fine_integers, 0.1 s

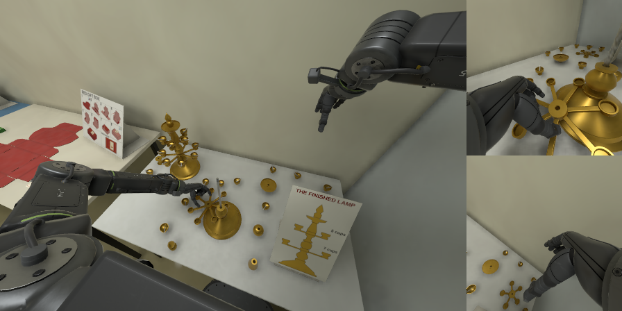R 556 -82 1206, 0 0 -100, 100 0 0, 81, tips 13 -10 103, 18 89 104, 3 90 105, -11 90 102, -24 88 86. L 428 269 774, -21 -57 -79, -93 36 -1, 41, tips 13 -3 104, 12 -75 106, 5 -37 63, -9 -34 56, -18 -33 50. Base. Camera 130 27 1439, 66 22 -72, 32 -95 0
55601,-8171,120569,22216,22212,-48,8060,1253,-1036,10329,1775,8899,10427,331,8962,10528,-1055,8990,10218,-2367,8784,8576,42824,26888,77419,14450,-21123,5069,4069,1275,-267,10437,1232,-7540,10559,517,-3651,6258,-865,-3399,5558,-1824,-3300,5036,0,0,0

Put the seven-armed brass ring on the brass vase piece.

55606,-8163,120565,22213,22207,-37,8060,1252,-1034,10329,1776,8898,10428,330,8961,10528,-1056,8989,10218,-2367,8783,8577,42334,25197,75789,14457,-21048,4993,4054,1283,-273,10439,1229,-7542,10557,518,-3652,6267,-870,-3397,5565,-1734,-3319,4962,1,-4,-6
